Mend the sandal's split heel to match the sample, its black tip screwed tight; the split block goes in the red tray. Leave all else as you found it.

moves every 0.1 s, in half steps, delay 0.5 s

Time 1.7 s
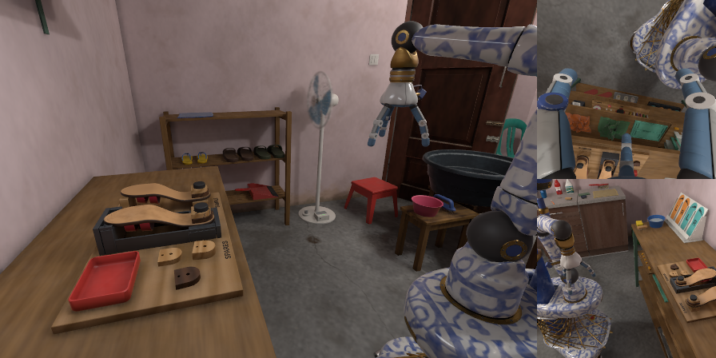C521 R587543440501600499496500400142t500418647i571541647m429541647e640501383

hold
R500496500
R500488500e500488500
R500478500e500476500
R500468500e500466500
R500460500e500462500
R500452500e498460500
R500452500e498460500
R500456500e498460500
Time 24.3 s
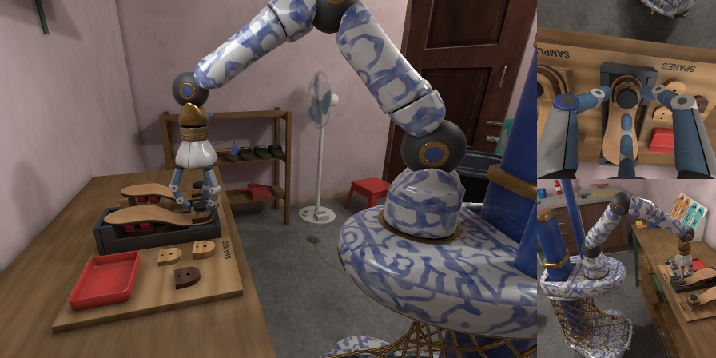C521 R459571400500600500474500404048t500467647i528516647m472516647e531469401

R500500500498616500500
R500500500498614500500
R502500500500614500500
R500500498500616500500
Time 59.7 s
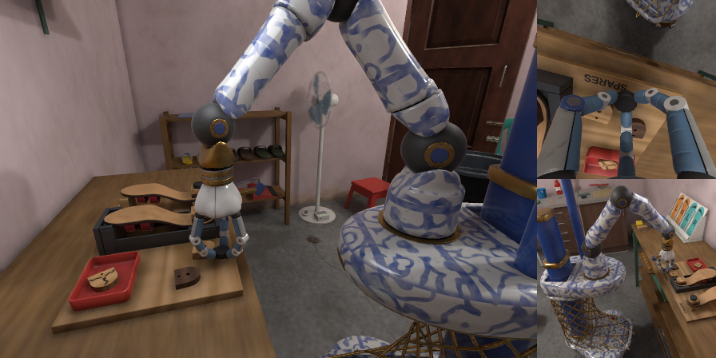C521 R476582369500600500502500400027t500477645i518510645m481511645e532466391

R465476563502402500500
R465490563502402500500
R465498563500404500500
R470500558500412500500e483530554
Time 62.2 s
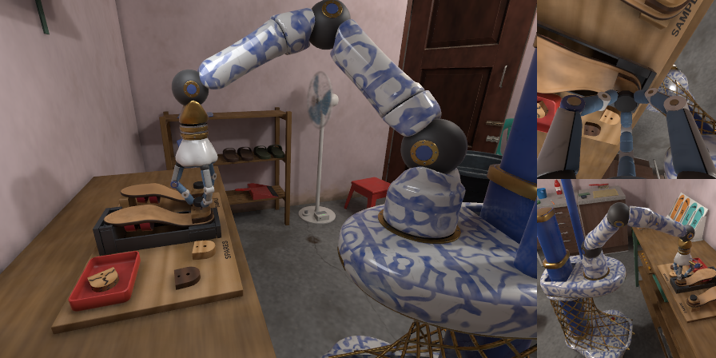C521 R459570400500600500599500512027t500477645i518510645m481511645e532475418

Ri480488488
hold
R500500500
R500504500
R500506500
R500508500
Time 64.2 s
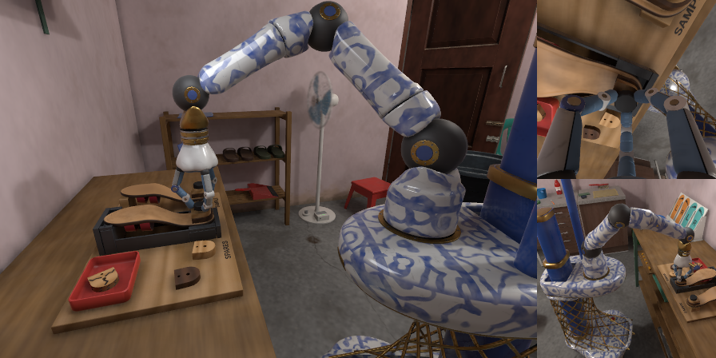C521 R459573400500600500599500510028t500477645i519510645m481511645e531476418

R500500500500506500500t500527487i468481478m532481478
R500504500t500497503i505503503m495503503
R500506500500512500500t500501501i493497498m507497498
R500506500500552498500t500512495i479489488m521488488
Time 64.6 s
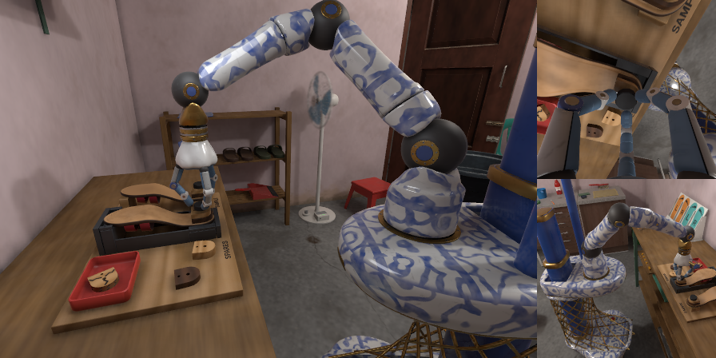C521 R459571400500600500600500507032t500475645i520512645m479512645e532475418

R500506500500594498500t500513493i478489487m521487487
R500508500500612500500i479489487m520488487
R498508502500614500500i478489486m521487486
R498510502498616498500t500514493m522487486
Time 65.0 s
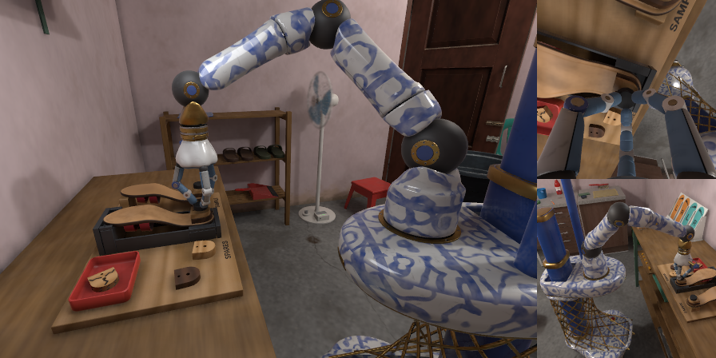C521 R459570400500600500600500503020t500483644i516508644m484510644e532475417

R498510502498618498500i478488486
R498510502500618498500t500513493m521487486
R500510502500616500500t500512494i479489487
R501512504500616500500m520488487
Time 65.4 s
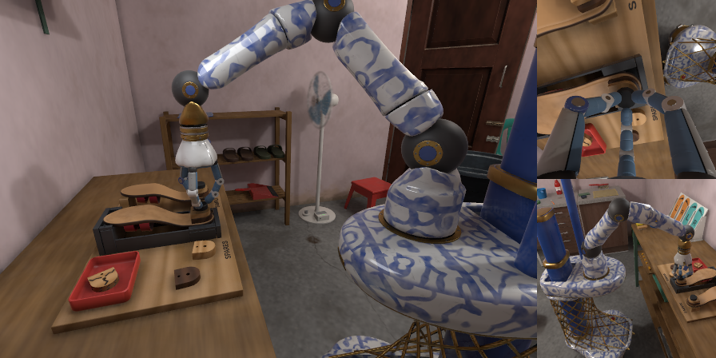C521 R459570399499600500579501439019t500483644i516508645m484509645e532472412

R501512504498616498500
R501512504498616498500
R501512504500616498500
R501512504500616498500
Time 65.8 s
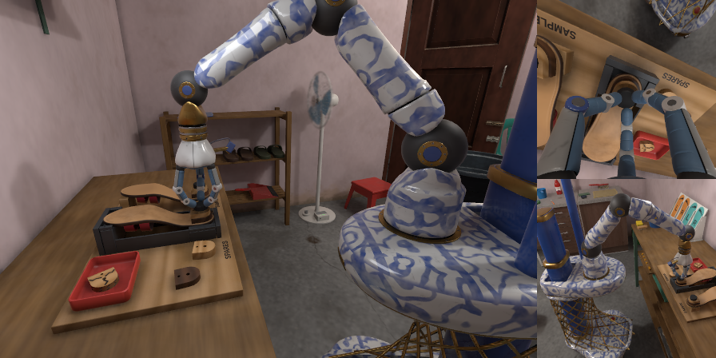C521 R459570399500600500502500400019t500484643i516508645m484510645e531470405

R503512504500616500500
R503512504500616500500
R502512502498616500500
R502512502498618498500
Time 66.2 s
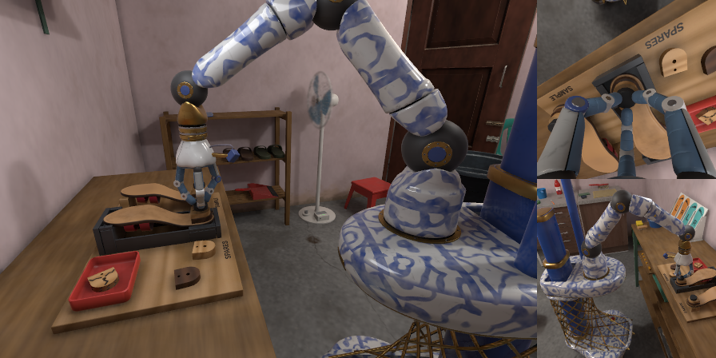C521 R459570399500600500424500435019t500484643i516508645m484510645e530468399

R502512502500618498500
R502512502500616498500e494502481
R502512500500616500500
R502512500500616500500
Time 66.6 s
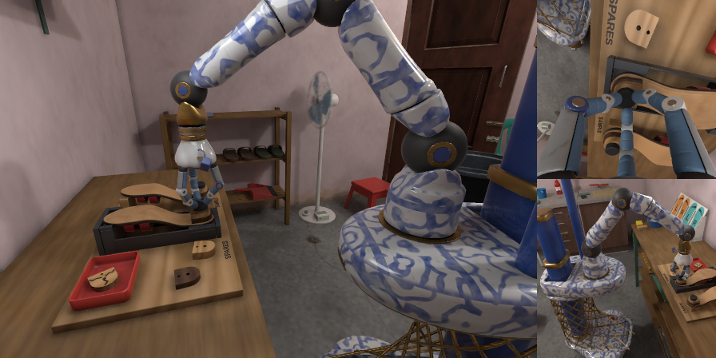C521 R459570400500600500401500517019t500484643i516508645m484510645e529468392

R502512500500614500500
R502512500500616498500
R502512498500616498500
R502512498500616500500
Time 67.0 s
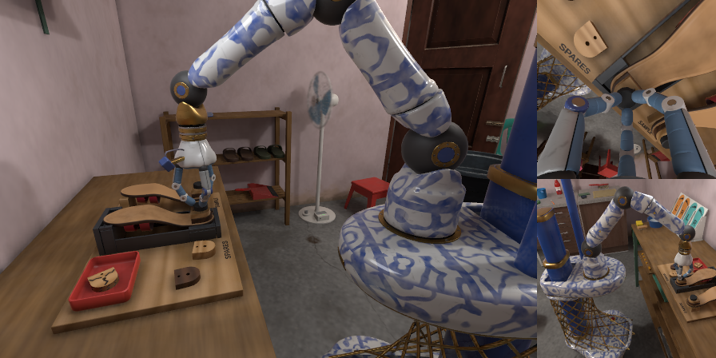C521 R459570400500600500452500587019t500484643i517508645m484510645e528468387

R502512498500616500500
R502512498500616498500
R500512498500616498500
R500512498500616498500
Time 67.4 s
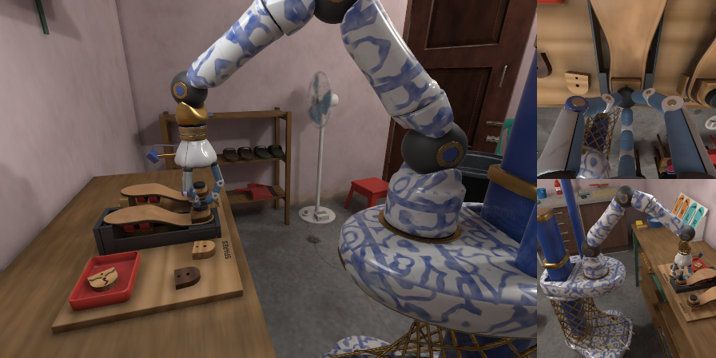C521 R459570400500600500537500593019t500484643i516508645m484510645e528468382

R500514498500608498500e489518461
R500512498500566498500e490516469
R500512498500524498500e493510485
hold
